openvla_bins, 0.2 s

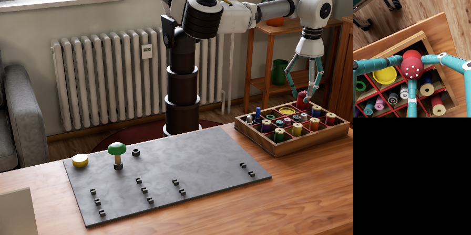R 417 -68 1460, 1 89 46, 87 22 -45, 34, tips 0 -23 199, 20 12 198, -20 12 199. Base. Camera 1534, -1 -89 -46

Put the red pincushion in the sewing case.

129 130 129 127 128 128 28 128 128 128 128 128 128 128 128 128 128 128 128
